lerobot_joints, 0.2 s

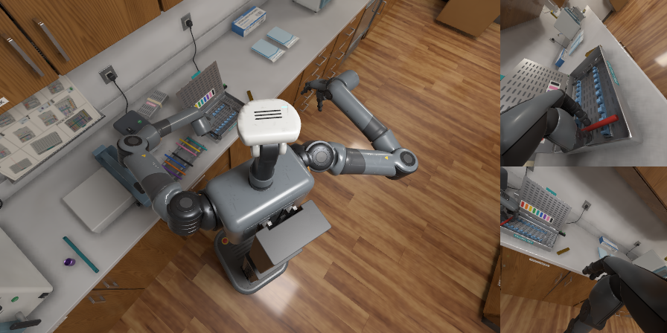R joints -62 62 61 136 83 -60 8, 344 -495 248, 0 0 -100, 100 0 0, 96, tips 17 -13 122, 29 106 123, 6 107 125, -18 107 121. L joints 81 32 -96 82 -133 36 -137, 580 -57 35, 22 13 -97, -69 73 -6, 0, tips 15 -35 124, 25 -59 125, 6 -44 68, -13 -41 60. Torso joints 756. Base. Camera -150 187 1121, 36 -26 -90, -52 -85 4
{"right_j1.pos": -61.6, "right_j2.pos": 61.9, "right_j3.pos": 60.8, "right_j4.pos": 136.2, "right_j5.pos": 82.8, "right_j6.pos": -60.1, "right_j7.pos": 7.9, "right_grip.pos": 100, "right_thumb_x.pos": 16.8, "right_thumb_y.pos": -12.7, "right_thumb_z.pos": 121.9, "right_index_x.pos": 29.1, "right_index_y.pos": 106.0, "right_index_z.pos": 123.5, "right_middle_x.pos": 5.6, "right_middle_y.pos": 107.0, "right_middle_z.pos": 124.6, "right_ring_x.pos": -18.0, "right_ring_y.pos": 106.8, "right_ring_z.pos": 121.1, "left_j1.pos": 80.9, "left_j2.pos": 32.3, "left_j3.pos": -95.9, "left_j4.pos": 81.7, "left_j5.pos": -132.7, "left_j6.pos": 36.0, "left_j7.pos": -136.9, "left_grip.pos": 0, "left_thumb_x.pos": 15.2, "left_thumb_y.pos": -35.4, "left_thumb_z.pos": 123.5, "left_index_x.pos": 24.5, "left_index_y.pos": -58.8, "left_index_z.pos": 125.4, "left_middle_x.pos": 5.6, "left_middle_y.pos": -44.3, "left_middle_z.pos": 67.5, "left_ring_x.pos": -13.4, "left_ring_y.pos": -41.4, "left_ring_z.pos": 59.6, "t1.pos": 755.7, "forward.pos": 0.0, "left.pos": 0.0, "turn_left.pos": 0.0}

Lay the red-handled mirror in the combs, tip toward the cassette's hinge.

{"right_j1.pos": -61.6, "right_j2.pos": 62.2, "right_j3.pos": 60.7, "right_j4.pos": 136.1, "right_j5.pos": 82.8, "right_j6.pos": -60.1, "right_j7.pos": 8.0, "right_grip.pos": 100, "right_thumb_x.pos": 16.8, "right_thumb_y.pos": -12.7, "right_thumb_z.pos": 121.9, "right_index_x.pos": 29.1, "right_index_y.pos": 105.9, "right_index_z.pos": 123.5, "right_middle_x.pos": 5.6, "right_middle_y.pos": 107.0, "right_middle_z.pos": 124.6, "right_ring_x.pos": -18.0, "right_ring_y.pos": 106.8, "right_ring_z.pos": 121.1, "left_j1.pos": 80.6, "left_j2.pos": 32.1, "left_j3.pos": -96.1, "left_j4.pos": 81.3, "left_j5.pos": -132.8, "left_j6.pos": 35.6, "left_j7.pos": -137.0, "left_grip.pos": 5, "left_thumb_x.pos": 16.2, "left_thumb_y.pos": -30.4, "left_thumb_z.pos": 123.5, "left_index_x.pos": 24.5, "left_index_y.pos": -61.8, "left_index_z.pos": 124.4, "left_middle_x.pos": 5.6, "left_middle_y.pos": -44.3, "left_middle_z.pos": 67.0, "left_ring_x.pos": -13.3, "left_ring_y.pos": -41.4, "left_ring_z.pos": 59.1, "t1.pos": 755.5, "forward.pos": 0.0, "left.pos": 0.0, "turn_left.pos": 0.0}
